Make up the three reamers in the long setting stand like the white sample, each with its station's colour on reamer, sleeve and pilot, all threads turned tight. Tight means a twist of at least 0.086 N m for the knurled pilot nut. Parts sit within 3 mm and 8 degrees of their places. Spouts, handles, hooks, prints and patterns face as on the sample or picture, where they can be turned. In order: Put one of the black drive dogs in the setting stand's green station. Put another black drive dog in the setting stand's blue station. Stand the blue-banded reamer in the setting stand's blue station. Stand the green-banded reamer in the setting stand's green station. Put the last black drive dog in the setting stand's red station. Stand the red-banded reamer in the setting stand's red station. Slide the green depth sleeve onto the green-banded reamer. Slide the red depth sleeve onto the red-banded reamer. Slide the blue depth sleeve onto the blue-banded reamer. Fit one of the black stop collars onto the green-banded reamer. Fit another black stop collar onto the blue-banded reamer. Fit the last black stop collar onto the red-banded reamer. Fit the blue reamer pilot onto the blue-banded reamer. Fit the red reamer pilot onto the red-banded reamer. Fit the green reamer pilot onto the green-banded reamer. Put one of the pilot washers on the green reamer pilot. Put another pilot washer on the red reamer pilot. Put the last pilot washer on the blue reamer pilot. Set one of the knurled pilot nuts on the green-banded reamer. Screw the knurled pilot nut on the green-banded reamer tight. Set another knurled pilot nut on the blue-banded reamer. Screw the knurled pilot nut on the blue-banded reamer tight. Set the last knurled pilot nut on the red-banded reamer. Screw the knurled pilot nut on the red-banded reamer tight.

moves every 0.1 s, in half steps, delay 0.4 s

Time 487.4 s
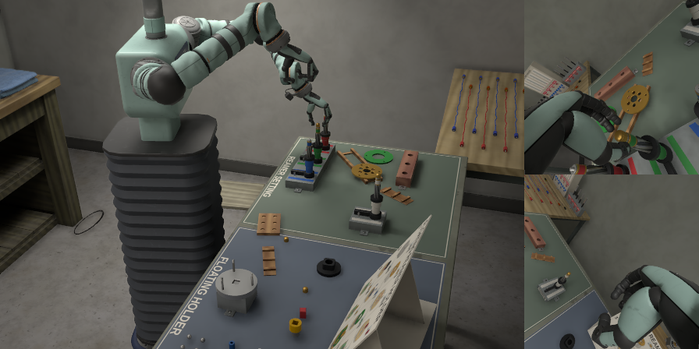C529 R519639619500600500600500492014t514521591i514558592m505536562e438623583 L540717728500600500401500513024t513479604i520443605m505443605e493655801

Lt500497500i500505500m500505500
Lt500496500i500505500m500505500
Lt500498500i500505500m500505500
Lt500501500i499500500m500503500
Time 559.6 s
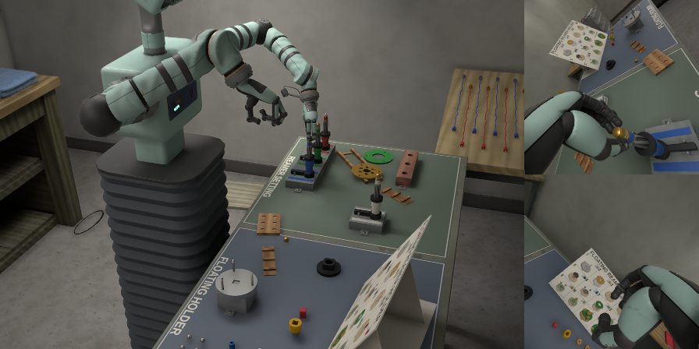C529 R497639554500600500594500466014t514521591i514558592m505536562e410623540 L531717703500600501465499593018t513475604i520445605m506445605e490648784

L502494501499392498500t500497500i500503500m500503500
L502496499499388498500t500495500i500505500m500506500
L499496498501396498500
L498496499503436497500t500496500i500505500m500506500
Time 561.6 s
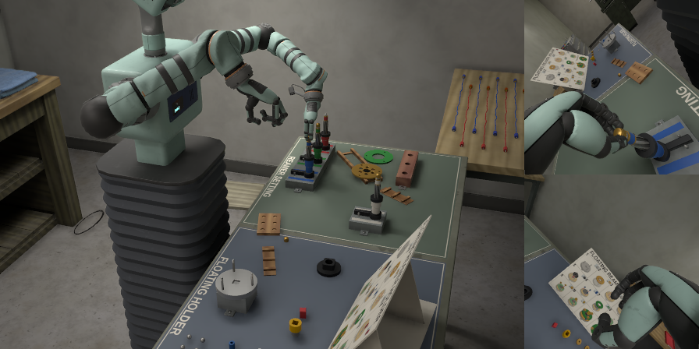C529 R497638554500600500594500466014t514521591i514558592m505536562e410624540 L530717703500600500529500596006t513471604i520451605m506453605e496655779

L498494499502500499500t500498500i500501500m500501500
L496494501502424499500t500501500i500499500m500499500
L495496505500394500500t500501500i500498500m500498500e451478567
L496496507500388500500t501501500i500498500m500498500
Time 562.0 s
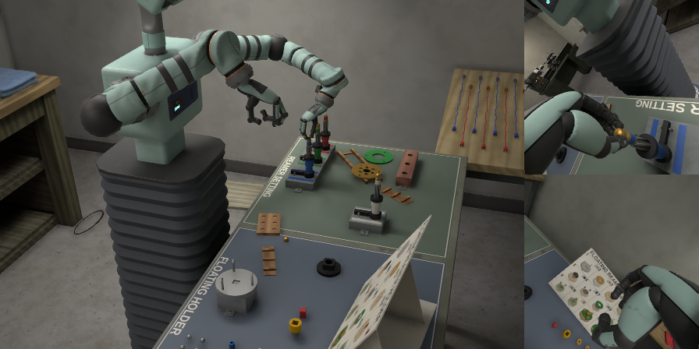C529 R497639554500600500594500466014t514521591i514558592m505536562e409623540 L531717702500600499587501549007t513471604i520451605m506453605e506660766

L499498504500386500500t501502500i500497500m500497500
L502498499499390498500t501504500i500495500m500494500
L501498498499400498500t500503500i500496500
L497496497498406501500i500498500
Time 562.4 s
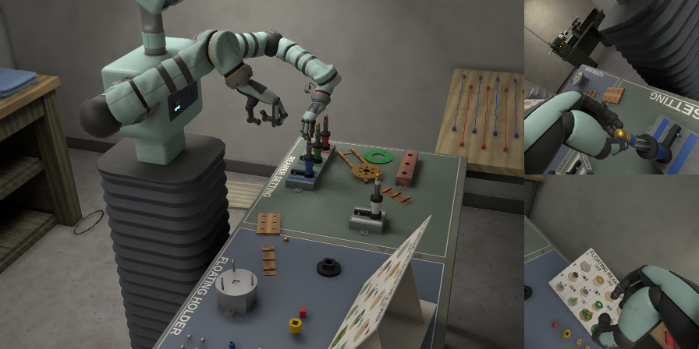C529 R497638554500600500594500466014t514521591i514558592m505536562e409623540 L530717703500600501537499593011t513473605i520449606m506450606e497656778

L495496497498412501500m500499500
L496496499498412499500e489526507
L498496501498408499500
L501496502499398498500
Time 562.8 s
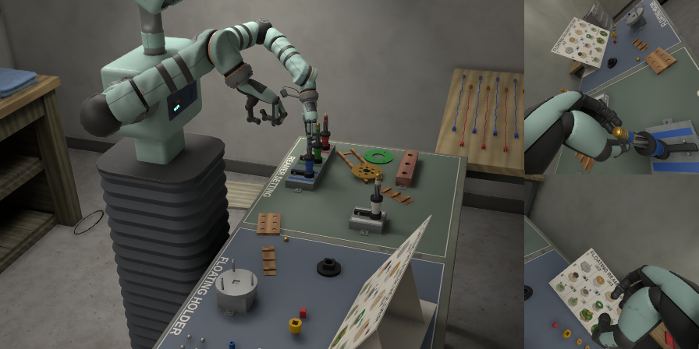C529 R497639554500600500594500466014t514521591i514558592m505536562e410624540 L531717703500600502462498592019t513476605i520445606m506445606e490648785

L500496500499392498500t499495500i500505500m500505500
L500496500501388498500t499494500i500506500m500506500
L500496500501402498500t500494500i500506500m500506500
L499494498501444498500t500494500i500507500m500506500
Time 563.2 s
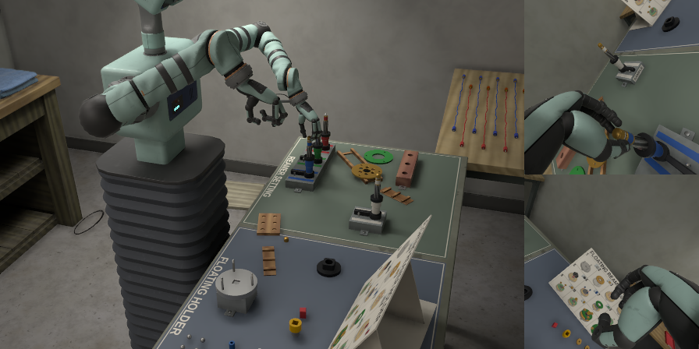C529 R497638554500600500594500466014t514521591i514558592m505536562e410623540 L530717703498600500416499555019t513476605i520445606m506444606e489653785

L498494501502496499500t500499500i500502500m500506500
L497496503502554501500t501496499i499503499m499502499
L495498503500594500500t502490497i499505498m499503498
L495498503500610500500t502484494i498507497m499504497
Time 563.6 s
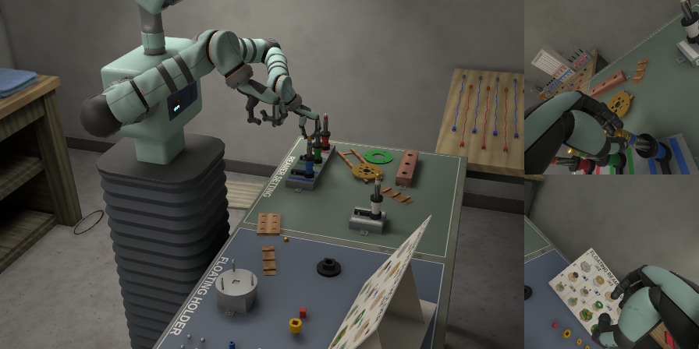C529 R497639553500600500594500466014t514521591i514558592m505536562e410623540 L531716702500600499402500482009t512472605i521450606m506450606e499666773

L497498503500610500500t501484494i498508497m500505497
L501496502498604501500t501484494i498510496m500506497
L502496499498596501500t500486495
L504496499498592499500
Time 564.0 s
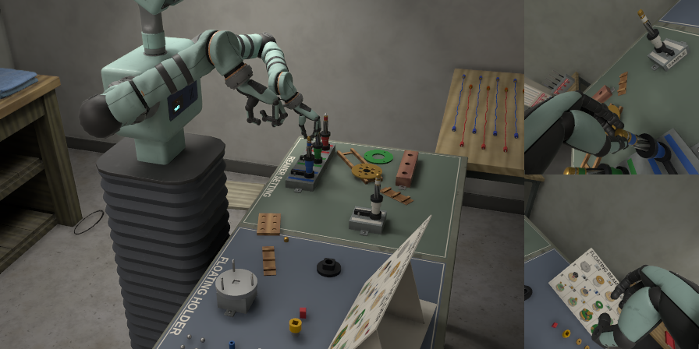C529 R497638554501600500594500466014t514521591i514558592m505536562e409623540 L530716702499600501408499539006t513471605i521451606m505453605e491658783

L504496501498592499500
L501496502498596501500
L498494499498604501500
L498494499498610501500
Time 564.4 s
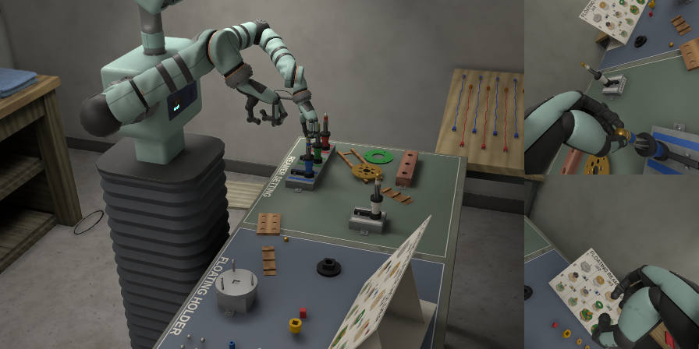C529 R497639554500600500594500466014t514521591i514558592m505536562e410623540 L530716703499600501450499587006t513470604i521451606m505453605e489650786

L498494499498612501500
L497496497501612502500
L497496497500612500500
L499494498500590500500
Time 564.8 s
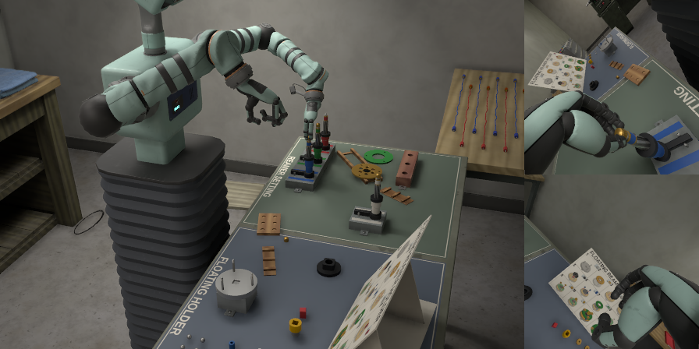C529 R497638554500600500594500466014t514521591i514558592m505536562e409623540 L531716703501600500533500594005t512470604i521451606m505453605e496656779

L498494501502546499500
L496494501502514499500
hold
hold
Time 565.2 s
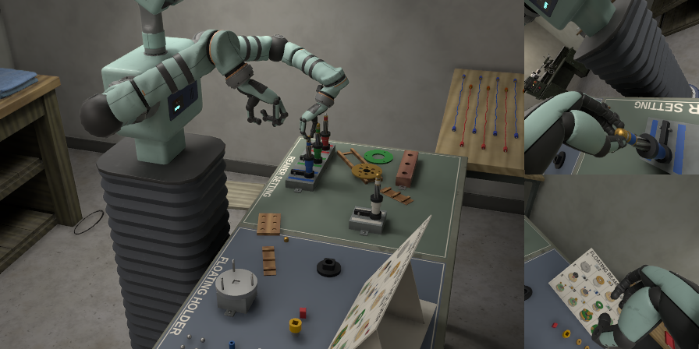C529 R497639554500600500594500466014t514521591i514558592m505536562e409623540 L531716703500600499587500550005t512470604i521451606m505453605e505660768

hold
hold
L498498499500454500500t502489496i498508497m500504498
L498498501500408500500t501496499i499503499m500502499
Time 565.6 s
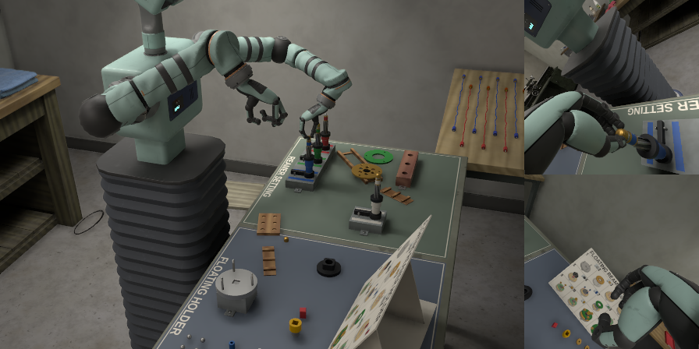C529 R497638554500600500594500466014t514521591i514558592m505536562e409623540 L531716703500600500592500539005t512470604i521451606m505453605e508660764

L497498505500390500500t501500500i500499500m500499500e447480574
L497498505500388500500t501501500i500498500
L497496503499388498500t501501500i500498500m500498500
L499496502499390498500t501502500i500498500m500498500
